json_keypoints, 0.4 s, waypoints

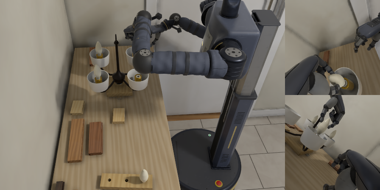R 393 -324 962, 47 24 -85, 76 38 53, 32, tips 15 14 124, 15 79 126, 6 44 74, -10 40 66, -21 39 60. L 457 -169 1069, 0 0 -100, -57 82 0, 14, tips 15 -27 124, 15 -66 125, 7 -45 63, -10 -43 56, -22 -42 51. Base. Camera 389 1093 1894, 2 -72 -69, -100 -3 0
{"right": {"points": [336.0, -352.9, 1064.2, 373.1, -334.2, 948.7, 412.6, -314.5, 976.3], "thumb": [15.2, 14.4, 124.1], "index": [15.3, 79.4, 125.5], "middle": [6.3, 43.6, 74.4], "ring": [-9.9, 40.4, 66.0], "little": [-21.5, 39.3, 59.7]}, "left": {"points": [457.2, -168.8, 1188.8, 447.2, -154.8, 1068.9, 466.4, -182.7, 1068.8], "thumb": [15.0, -26.9, 123.8], "index": [14.8, -66.1, 125.2], "middle": [6.7, -45.3, 62.8], "ring": [-10.0, -42.7, 56.0], "little": [-22.0, -42.0, 50.7]}, "base": [0.0, 0.0, 0.000]}

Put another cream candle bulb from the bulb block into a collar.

{"right": {"points": [337.3, -353.3, 1065.0, 373.1, -334.5, 949.1, 412.7, -314.4, 976.3], "thumb": [15.4, 14.3, 124.1], "middle": [6.1, 43.5, 74.6], "ring": [-10.0, 40.2, 65.5], "little": [-21.1, 39.6, 59.6]}, "left": {"points": [457.4, -169.4, 1188.3, 445.3, -152.0, 1068.4, 468.2, -185.6, 1068.1], "thumb": [14.9, -23.3, 123.8], "index": [14.8, -69.3, 125.2], "middle": [6.7, -45.3, 67.4], "ring": [-9.9, -41.8, 60.4], "little": [-21.1, -40.7, 53.4]}, "base": [-0.1, 0.0, 0.000]}
